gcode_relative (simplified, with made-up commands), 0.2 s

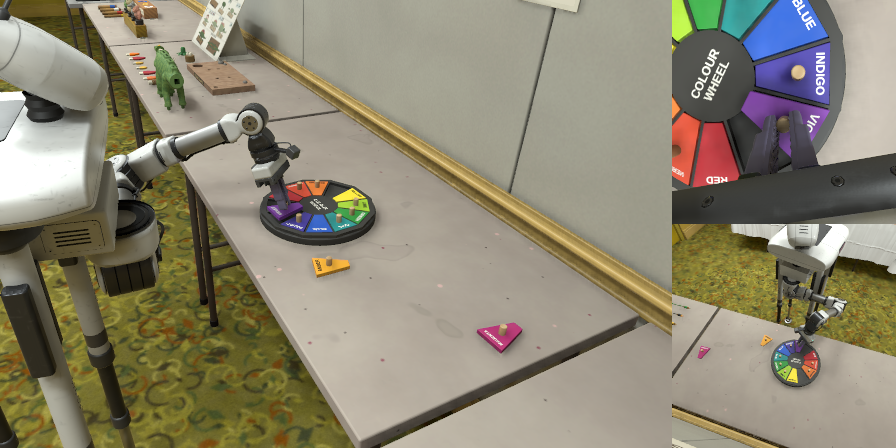R 600 245 60, 28 -18 -94, -54 -84 0, 12. Base. Camera 361 -884 715, 27 81 -53, 95 -29 4

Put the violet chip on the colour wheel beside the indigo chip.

G91 G1 X0.3 Y0.3 Z-6.9 A0.0 B0.0 C-0.5 S0.1
